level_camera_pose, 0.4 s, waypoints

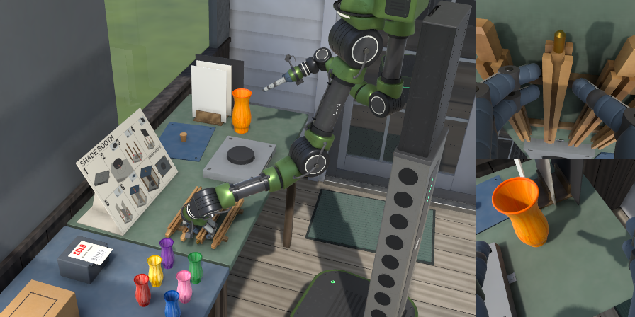R 176 1053 2221, -62 61 50, 63 0 78, 126, tips 0 -75 146, 12 74 147, -12 74 147. L -105 1267 1497, 19 91 36, -94 5 35, 30, tips 0 25 145, 12 -23 147, -12 -23 147. Base. Camera 2123, 1 54 84, 100 -1 0
R544763805438561550563500578126t500500500i500500500m500500500 L474817624519591536406505535030t500500500i500500500m500500500 B500500500

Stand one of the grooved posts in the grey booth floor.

Ri500499500m500501500 L474818624518591536407505535017t500494500i500508500m500508500
